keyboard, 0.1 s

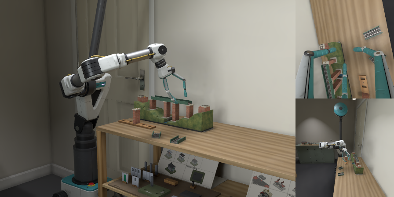R 166 392 2083, 45 89 7, -89 46 -4, 68, tips 0 -40 200, 35 20 199, -35 20 200. Camera 1390, 0 18 98, 100 0 0

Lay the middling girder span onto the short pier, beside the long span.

> a3 f8 s17 i1 q6 l1
